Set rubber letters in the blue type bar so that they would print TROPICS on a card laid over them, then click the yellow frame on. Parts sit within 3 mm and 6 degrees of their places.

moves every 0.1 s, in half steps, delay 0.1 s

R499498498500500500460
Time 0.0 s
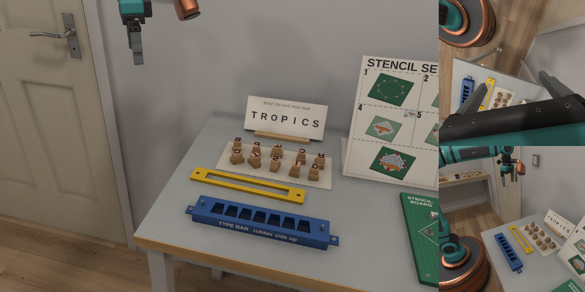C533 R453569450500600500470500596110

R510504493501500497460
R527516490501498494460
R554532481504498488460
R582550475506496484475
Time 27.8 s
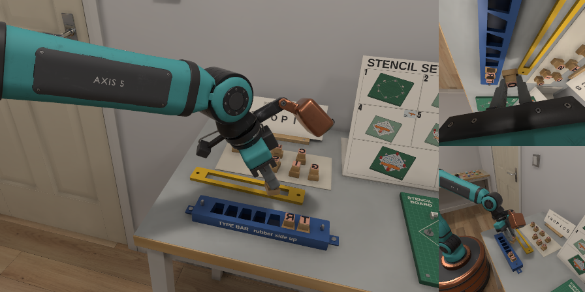C533 R531613385548588506492498600021

R507528438497578499500
R504542459497552499500
R500544478
R499536491
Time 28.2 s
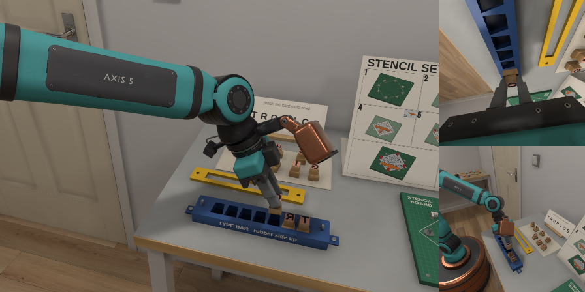C533 R532620377547587488527499596021

R499520496
R499508498
hold
hold
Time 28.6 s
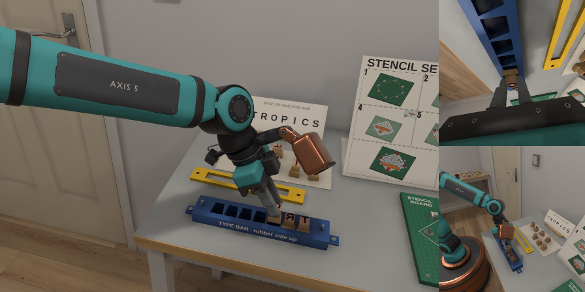C533 R532622377547587487527500596021

hold
hold
hold
R498498501
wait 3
R497498499
R497500499
R498502501
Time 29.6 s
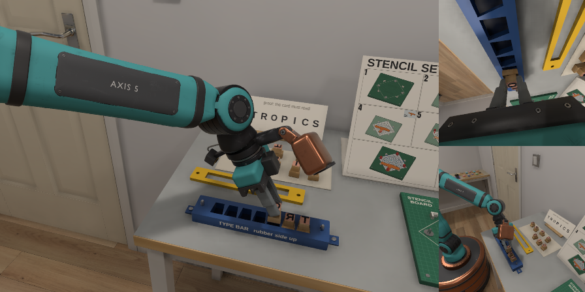C533 R532622377547587487527500596021

R498506501
R498510501
R499512498
R499514498
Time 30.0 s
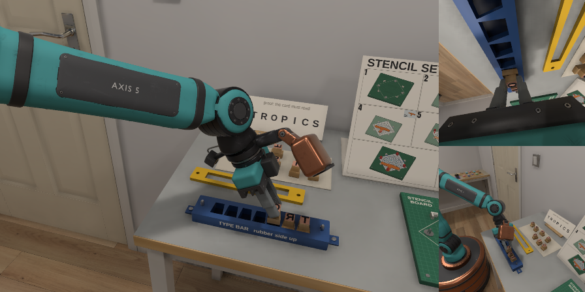C533 R532623377547587487527500596021

R499514498
R498514501
R500512500
R500512500
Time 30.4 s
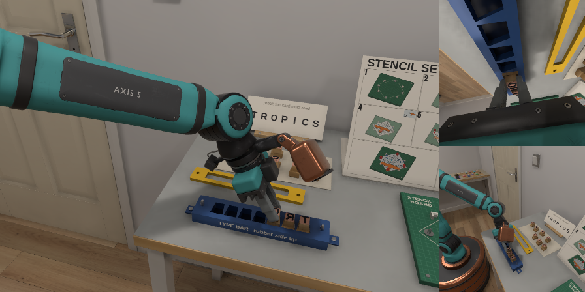C533 R532626377547587487527500596021

hold
R498506501
hold
hold
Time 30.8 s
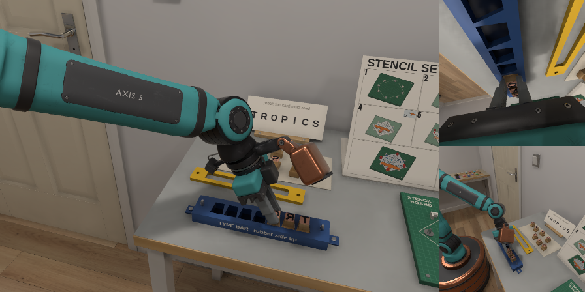C533 R532627377547587487527500596021

R499498498500500500500
hold
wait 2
R497498499500500500520
hold
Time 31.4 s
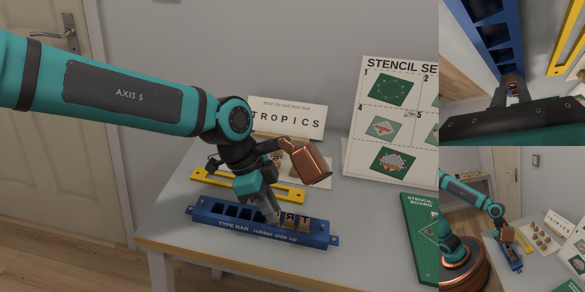C533 R532627377547587487527500596031

hold
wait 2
R500484500
R498464501
R497448514
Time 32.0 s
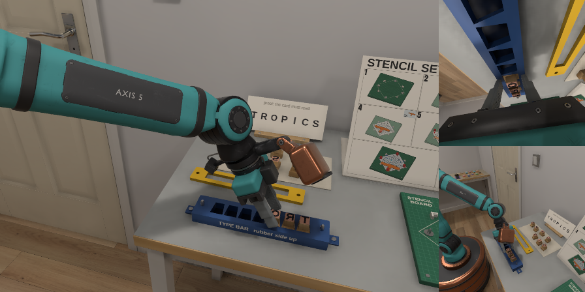C533 R532626377547587487527500596041

R495444537502498499500
R491456570500496500500
R490472605500494500500
R488486630500494500500
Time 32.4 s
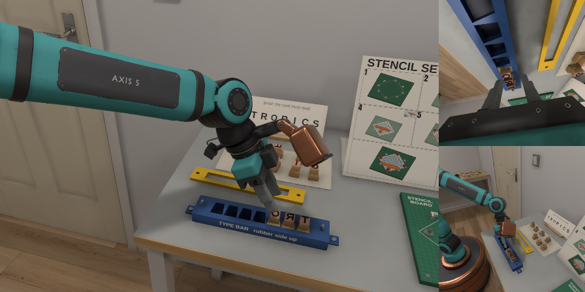C533 R532619384547587487526500597041

R486494646502492499500
R485498651502492499500
R484498654502492499500
R484498654500492500500
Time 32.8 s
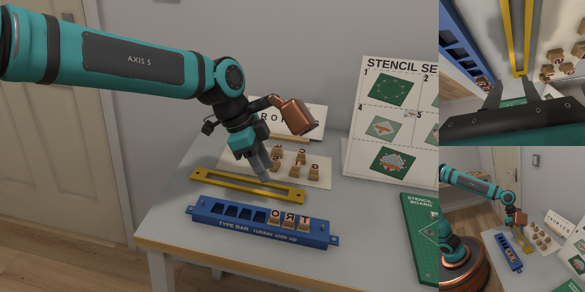C533 R530618407548587489522500597041

R484498654500492500500
R484500647502492499500
R485500634502492499500
R488506609
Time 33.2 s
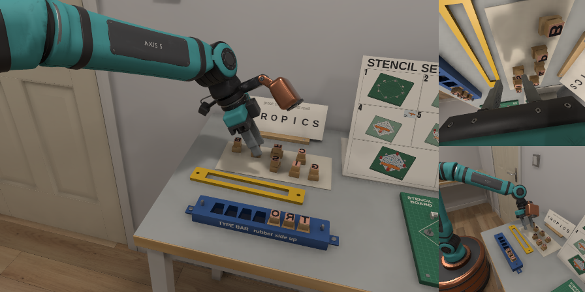C533 R527618431549587491518500598041

R492518579502496499500
R495522547
R498520523500498500500
R498512508
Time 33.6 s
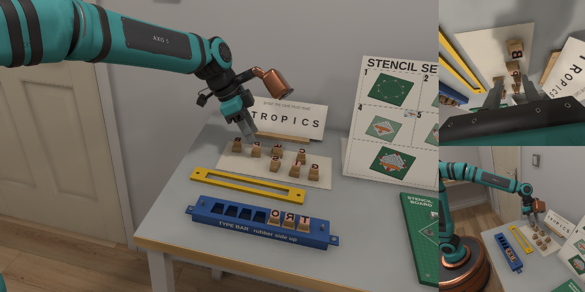C533 R526621444549587492516500599041

hold
hold
hold
hold
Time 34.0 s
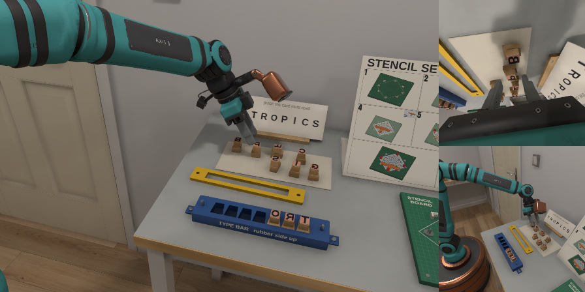C533 R526622445549587492516500599041

hold
hold
R499496496
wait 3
R501500497
R507510496
R513524494502498499500
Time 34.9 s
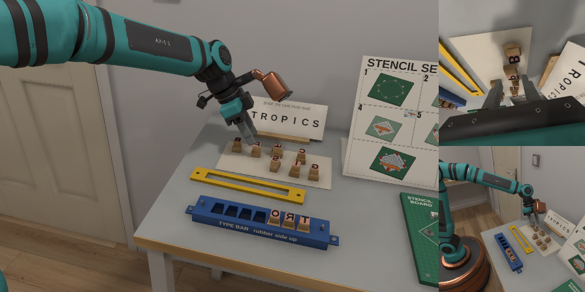C533 R526622445549587492516500599041

R517532493
R516532495
R511520495
hold
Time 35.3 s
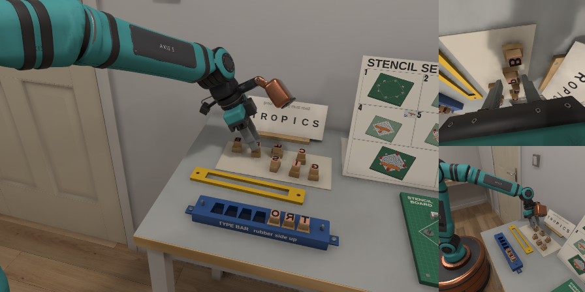C533 R529628444549587493515500599041

hold
R499498498500500500460
R499498498
hold
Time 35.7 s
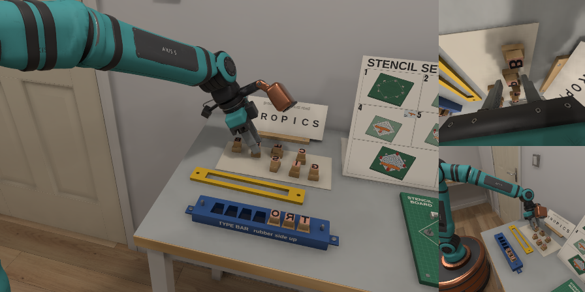C533 R530628444549587493515500599023

hold
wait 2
R499476498
R498452497
R497424492
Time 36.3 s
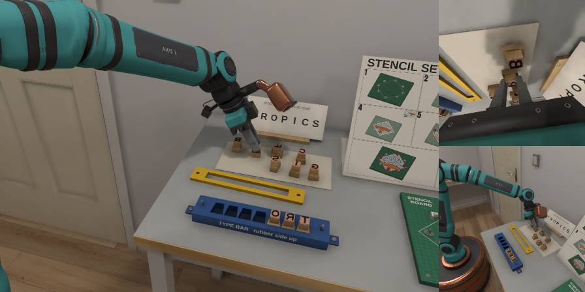C533 R530627444549587493515500599021

R497412481
R497424456500502500500
R496446428500504500500
R494472396500506500500
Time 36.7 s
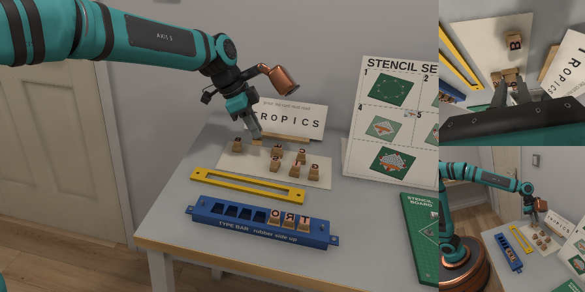C533 R529614439549587492515500599021

R490484372500508500500
R488494355500510500500
R488496347500510500500
R489498345500510500500
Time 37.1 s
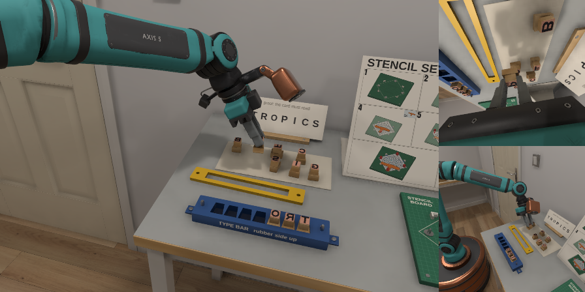C533 R528613417549587491520499598021

R489498345500510500500
R488498347499510498500
R489500352499508498500
R490508368499508498500
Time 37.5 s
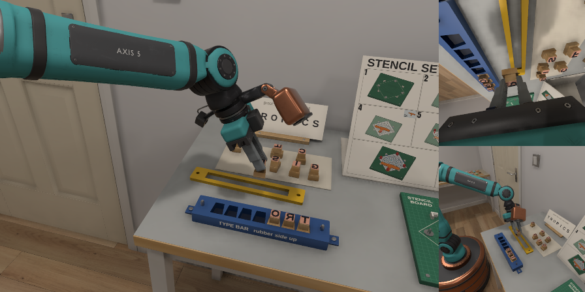C533 R527613396548587489524499597021

R491520391
R494534430
R496544462
R497540485500502500500
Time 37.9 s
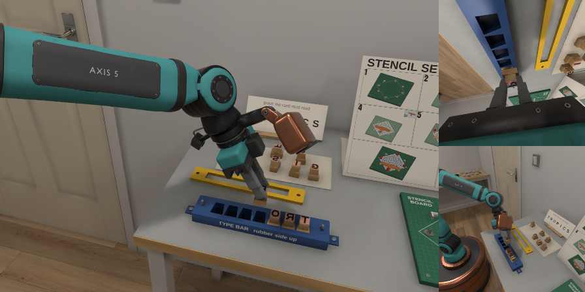C533 R526616380549587487527499596021

R498530494
R499514498
hold
hold
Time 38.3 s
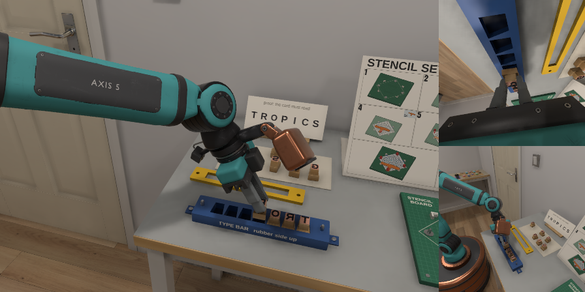C533 R526621379548587487528499596021

hold
R497498499
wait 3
R498498501
hold
hold
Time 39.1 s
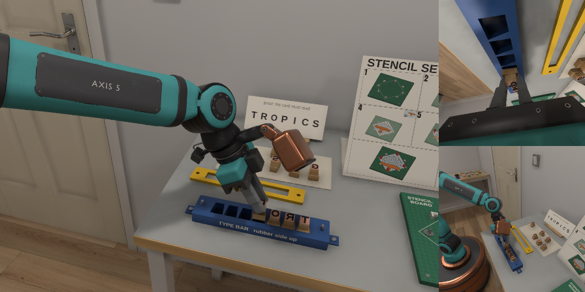C533 R525622379548587487528499596021

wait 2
R497500499
R498502501
R498506501
R500510500
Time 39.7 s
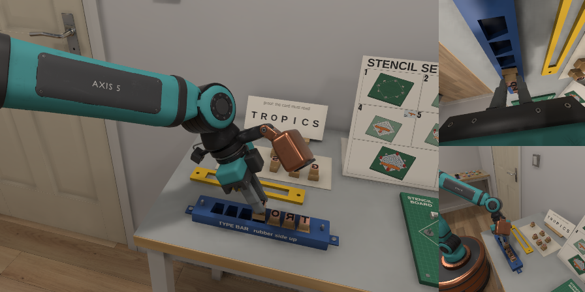C533 R525622379548587487528499596021

R499512498
R499512498
R499512498
R499514498
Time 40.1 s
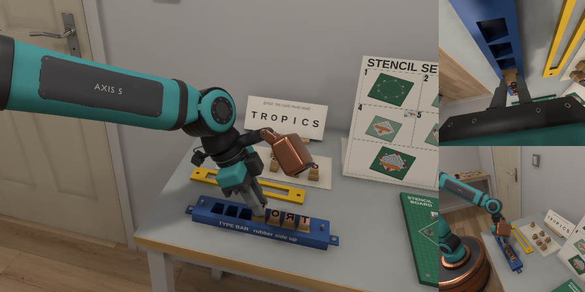C533 R525624379548587487528499596021

R498514501
R497512499
R498510501
hold
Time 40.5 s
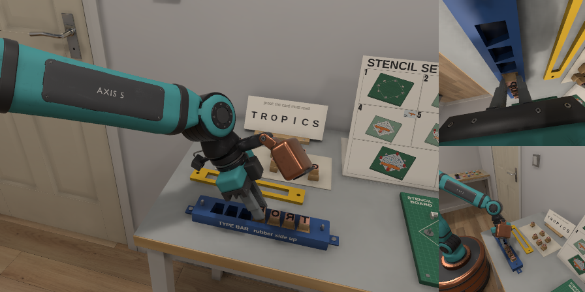C533 R525627379548587487528499596021

hold
hold
R499498498
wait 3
R497498499500500500520
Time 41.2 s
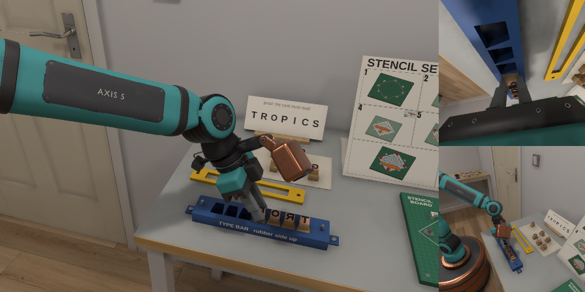C533 R526627379548587487528499596021

hold
hold
hold
R500494500
R500478500
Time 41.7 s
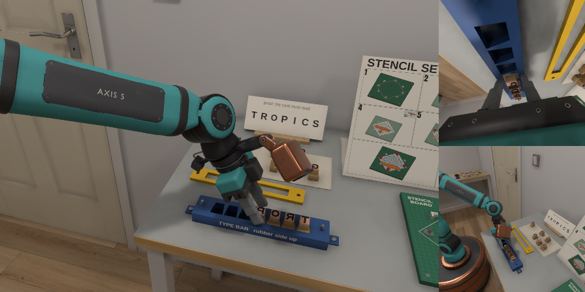C533 R525627379548587487528499596041

R501460502
R508448516
R517446537500502500500
R535462568500504500500
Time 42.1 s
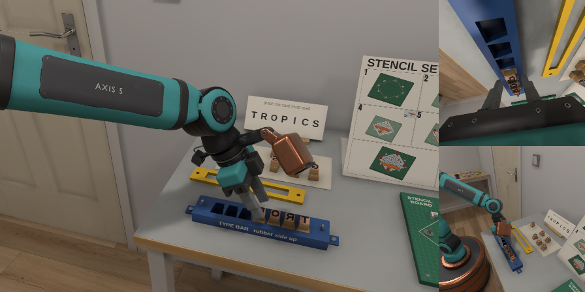C533 R527620381548587487528499596041

R547478593500506500500
R558492613499506498500
R563496621499506498500
R566498626499506498500
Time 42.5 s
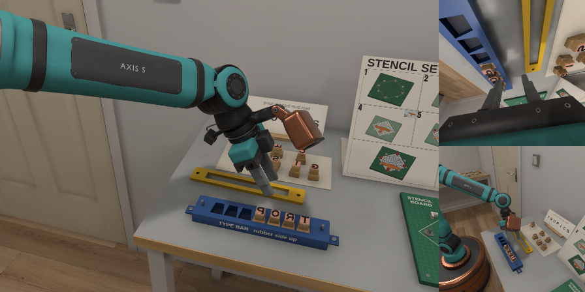C533 R534618395548587485531499595041

R566498626500506500500
R561500618500506500500
R554502603500506500500
R539510577
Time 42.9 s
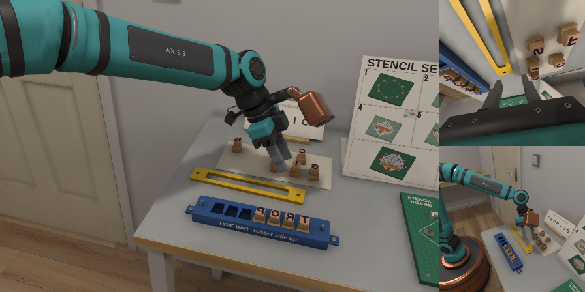C533 R544618415547586483534500594041

R527520552
R513522527
R507518510
hold
